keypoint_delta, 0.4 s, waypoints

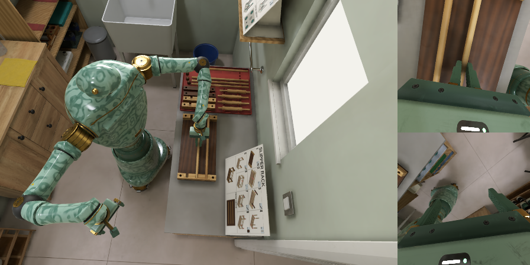R -321 987 78, 0 100 0, -51 0 -86, 110. L 41 1254 516, -2 93 -36, -100 0 5, 12. Base. Camera 1297, 3 90 43, 100 -3 0

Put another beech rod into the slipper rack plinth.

R500500500 L500502501485500498515500496 B500500500
